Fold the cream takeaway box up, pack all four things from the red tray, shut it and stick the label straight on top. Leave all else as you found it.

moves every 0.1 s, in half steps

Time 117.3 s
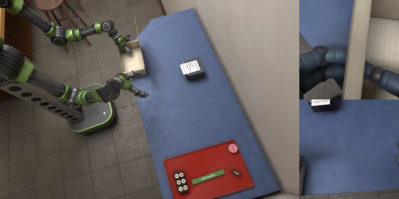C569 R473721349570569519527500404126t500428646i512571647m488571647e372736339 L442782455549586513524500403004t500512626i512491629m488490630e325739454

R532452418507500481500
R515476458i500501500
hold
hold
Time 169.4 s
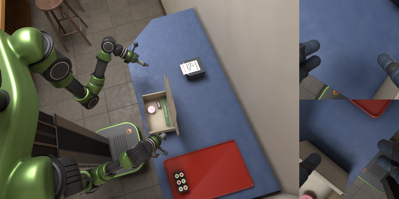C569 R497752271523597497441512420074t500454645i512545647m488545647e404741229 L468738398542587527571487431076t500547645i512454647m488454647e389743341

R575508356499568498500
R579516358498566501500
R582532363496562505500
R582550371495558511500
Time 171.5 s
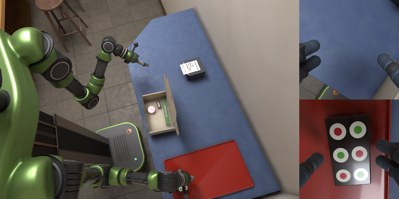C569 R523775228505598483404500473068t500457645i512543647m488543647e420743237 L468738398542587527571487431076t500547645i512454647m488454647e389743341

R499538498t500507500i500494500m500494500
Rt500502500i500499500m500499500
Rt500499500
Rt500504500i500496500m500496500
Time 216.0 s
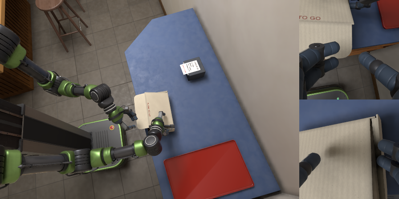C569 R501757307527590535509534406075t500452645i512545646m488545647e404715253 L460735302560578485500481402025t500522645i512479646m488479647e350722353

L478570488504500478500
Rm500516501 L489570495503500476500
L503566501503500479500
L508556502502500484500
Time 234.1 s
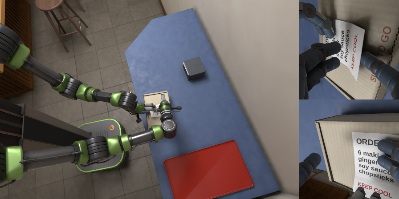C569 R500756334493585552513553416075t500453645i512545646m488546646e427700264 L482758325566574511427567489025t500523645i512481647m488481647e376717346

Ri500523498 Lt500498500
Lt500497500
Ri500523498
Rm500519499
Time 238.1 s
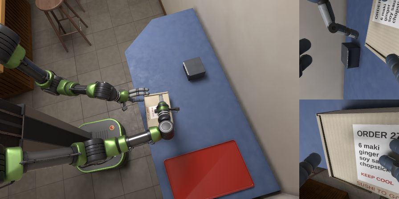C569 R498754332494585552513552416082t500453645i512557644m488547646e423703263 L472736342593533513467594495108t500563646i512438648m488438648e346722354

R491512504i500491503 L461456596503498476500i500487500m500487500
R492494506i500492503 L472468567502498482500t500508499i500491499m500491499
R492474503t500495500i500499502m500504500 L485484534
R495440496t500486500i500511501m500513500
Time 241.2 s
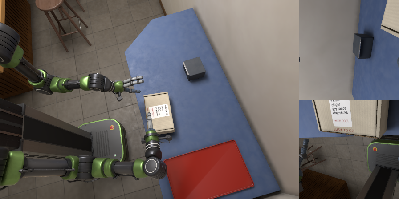C569 R485724291491584554512554417126t500425645i512574647m488574647e410713246 L467731353596524515476597496126t500575645i512426647m488426647e334721356

done
